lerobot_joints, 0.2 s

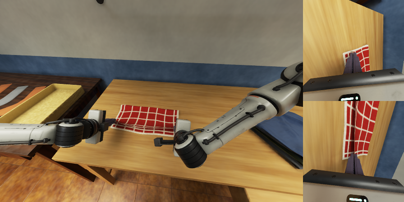R joints 99 23 -126 133 35 -88 42, 442 -127 837, 70 -11 -71, 70 -11 71, 2. L joints 94 60 -122 132 22 -58 1, 492 211 836, 70 -11 -70, 70 -10 71, 2. Torso joints 313. Base. Head 0 42. Camera 154 0 1289, 74 0 -67, 0 -100 0
{"right_j1.pos": 99.1, "right_j2.pos": 22.8, "right_j3.pos": -126.3, "right_j4.pos": 132.9, "right_j5.pos": 35.4, "right_j6.pos": -88.1, "right_j7.pos": 41.6, "right_grip.pos": 1, "left_j1.pos": 94.3, "left_j2.pos": 59.5, "left_j3.pos": -122.4, "left_j4.pos": 131.5, "left_j5.pos": 21.5, "left_j6.pos": -57.6, "left_j7.pos": 1.2, "left_grip.pos": 1, "t1.pos": 313.2, "forward.pos": 0.0, "left.pos": 0.0, "turn_left.pos": 0.0, "pan.pos": -0.1, "tilt.pos": 42.1}

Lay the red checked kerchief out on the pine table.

{"right_j1.pos": 98.7, "right_j2.pos": 22.6, "right_j3.pos": -126.5, "right_j4.pos": 133.1, "right_j5.pos": 34.9, "right_j6.pos": -88.6, "right_j7.pos": 42.1, "right_grip.pos": 0, "left_j1.pos": 93.9, "left_j2.pos": 59.5, "left_j3.pos": -122.5, "left_j4.pos": 131.6, "left_j5.pos": 20.8, "left_j6.pos": -57.7, "left_j7.pos": 1.5, "left_grip.pos": 0, "t1.pos": 313.2, "forward.pos": 0.0, "left.pos": 0.0, "turn_left.pos": 0.0, "pan.pos": -0.1, "tilt.pos": 42.1}
